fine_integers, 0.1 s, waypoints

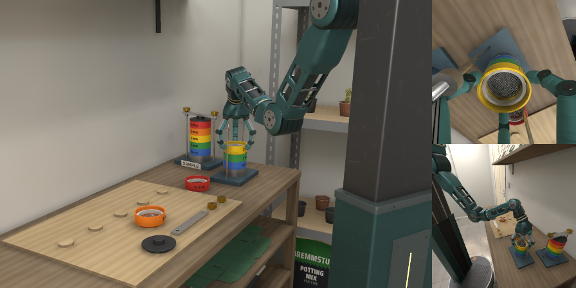R 573 -55 125, -1 0 -100, -85 52 1, 75, tips 0 -46 152, 40 23 152, -40 23 152. Base. Camera -692 769 509, 83 -49 -25, -50 -86 2
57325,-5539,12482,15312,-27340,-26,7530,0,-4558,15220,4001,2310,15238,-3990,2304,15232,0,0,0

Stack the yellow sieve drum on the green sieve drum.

57328,-5539,12011,15478,-27259,32,6159,0,-3951,15164,3202,1761,15138,-3189,1753,15127,-27,0,3
